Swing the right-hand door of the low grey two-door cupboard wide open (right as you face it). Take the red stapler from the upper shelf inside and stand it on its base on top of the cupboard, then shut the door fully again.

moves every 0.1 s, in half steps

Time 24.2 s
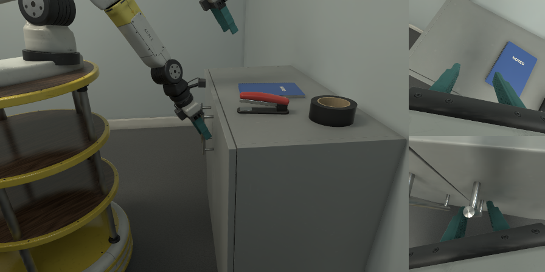C526 R498612483542589520543500410040e421481447 L524529528550585517532500405068e421416505

hold
hold
hold
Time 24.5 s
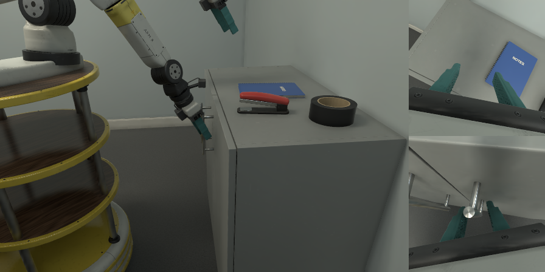C526 R498612483542589520543500410040e421481447 L524529528550585517532500405068e421416505

R491488496
R484474494
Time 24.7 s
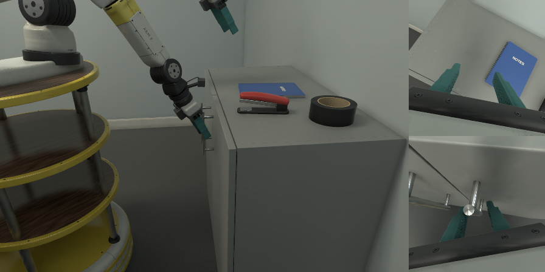C526 R498610482542589520543500410040e421480447 L524529528550585517532500405068e421416505

R471456492
R459440487
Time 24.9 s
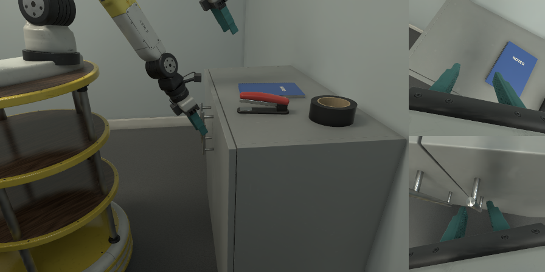C526 R494605481542589520543500410040e419474448 L524529528550585517532500405068e421416505

R449424483
R446418480
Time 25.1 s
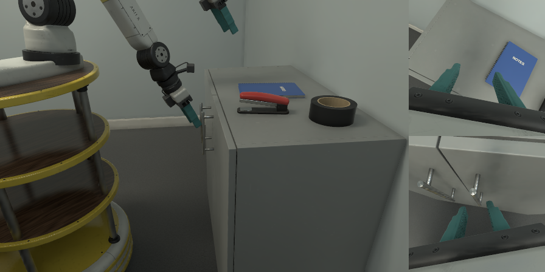C526 R489596479542589520543500410040e416465449 L524529528550585517532500405068e421416505

R447424482
R454434484
